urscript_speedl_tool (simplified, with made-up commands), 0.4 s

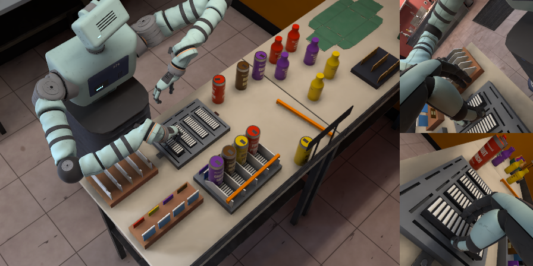R -109 1461 961, 0 100 0, 75 0 66, 31, tips 12 17 104, 20 60 105, 5 60 105. L -130 1327 1079, 0 100 0, 73 0 68, 46, tips 13 -10 105, 20 -69 105, 6 -69 105. Base. Camera 1511, 0 82 57, 100 0 0

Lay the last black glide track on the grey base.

right: speedl(in_tool([-0.004, 0.004, 0.004, 0.02, 0.00, 0.02]), a=5)
right: rq_move(203)
right: set_thumb([0.000, 0.000, 0.000])
right: set_index([0.000, 0.000, 0.000])
right: set_middle([0.000, 0.000, 0.000])
left: speedl(in_tool([0.000, 0.000, 0.000, 0.00, 0.00, 0.00]), a=5)
left: rq_move(108)
left: set_thumb([0.000, 0.000, 0.000])
left: set_index([0.000, 0.000, 0.000])
left: set_middle([0.000, 0.000, 0.000])
set_base([0.000, 0.000, 0.000])
